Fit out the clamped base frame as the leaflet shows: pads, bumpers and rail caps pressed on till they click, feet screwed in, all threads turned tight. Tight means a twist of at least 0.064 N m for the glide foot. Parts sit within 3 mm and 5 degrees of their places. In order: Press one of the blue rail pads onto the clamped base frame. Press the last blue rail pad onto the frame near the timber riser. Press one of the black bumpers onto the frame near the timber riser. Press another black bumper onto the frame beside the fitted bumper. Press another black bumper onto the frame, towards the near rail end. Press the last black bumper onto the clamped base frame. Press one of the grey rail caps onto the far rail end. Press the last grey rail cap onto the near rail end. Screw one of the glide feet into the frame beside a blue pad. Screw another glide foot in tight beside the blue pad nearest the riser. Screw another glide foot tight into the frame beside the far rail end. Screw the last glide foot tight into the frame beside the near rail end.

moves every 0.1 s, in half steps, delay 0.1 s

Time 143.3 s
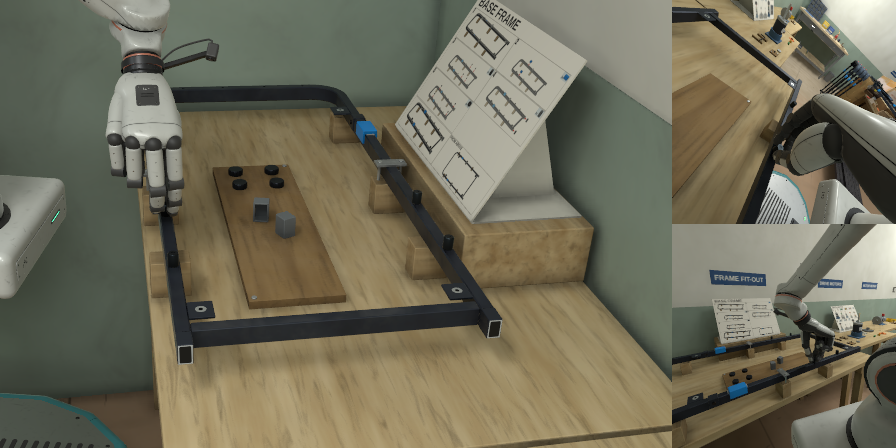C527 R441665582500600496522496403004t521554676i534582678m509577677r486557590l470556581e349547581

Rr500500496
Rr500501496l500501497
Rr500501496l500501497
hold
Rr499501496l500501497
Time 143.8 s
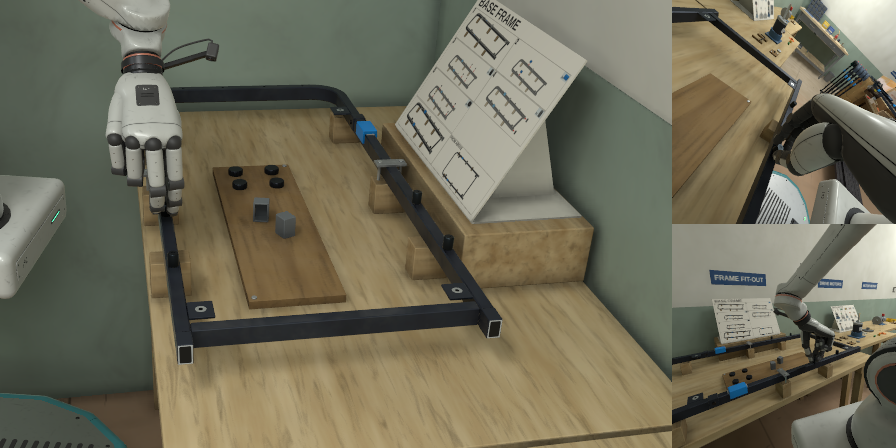C527 R441665582500600496522496403004t521554676i534582678m509577677r487557585l470558576e349547581

R500498500
R500494500
R500492500r500502498l500501499
hold
Rt501510497i498493498m499497499r500502499
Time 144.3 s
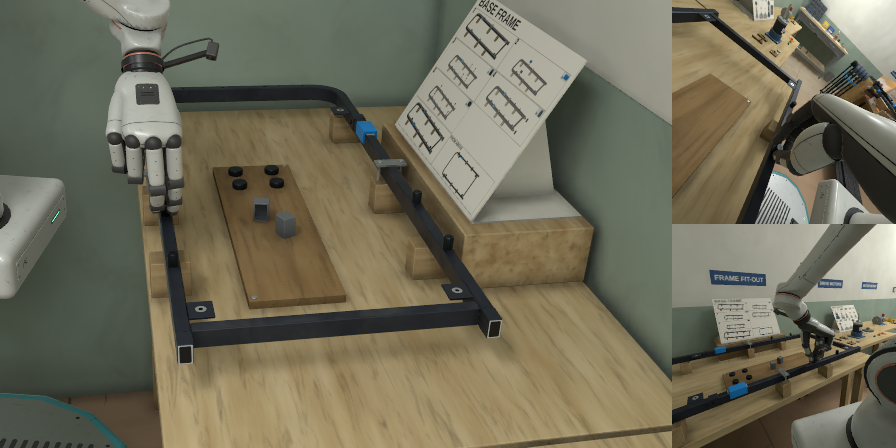C527 R441665582500600496522496403004t521554676i535583678m509576677r486559580l469559573e348547581

Rt501511497i498492498r499502499
Ri498492497
R500496498t501509498i499494498m500498499
Rt501503499i500498499m501500500r500499500
R498498498t500499500i500501500m500501500
Rt500499499i500502500m500502500
R500500498t500498500i500502500m500503500
Rt500498500i500502500m500503500
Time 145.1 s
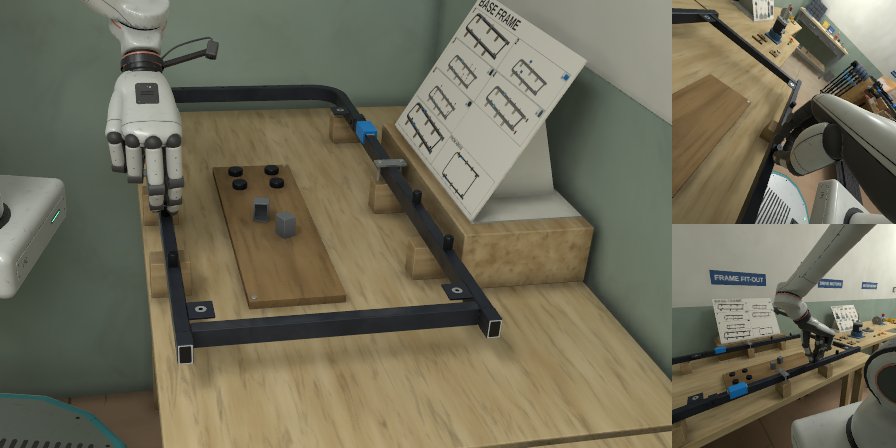C527 R441665582500600496522496403006t521553677i535584679m508576677r486560580l469560572e348547581

Rt500494500i499505500m500508500r500499502l500499502
Ri499502500m500509501l500500504
Rm500506501r500498508l500498505
R500496500t501498500i500500499m500503500l501497508
R500480502500502502500t501493500i500506499m500507500
